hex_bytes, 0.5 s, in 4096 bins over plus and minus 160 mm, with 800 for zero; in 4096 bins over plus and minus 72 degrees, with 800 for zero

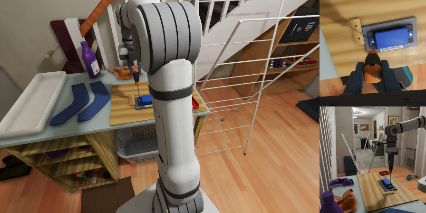R -112 354 590, 1 100 0, 99 -1 11, 27. Camera 567, 0 70 71, 100 0 0

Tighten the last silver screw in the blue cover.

804806883800800800D67
